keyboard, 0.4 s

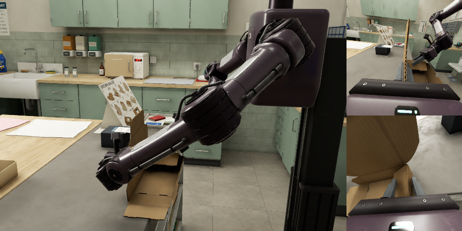R -46 454 1102, -79 61 -8, 12 28 95, 41. L -130 375 938, 13 8 99, 99 -1 -13, 2. Base. Camera 517, 0 26 97, 100 -2 0

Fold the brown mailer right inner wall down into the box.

R> d21 f7 s3 k7 e3 j9 z5 L> x2
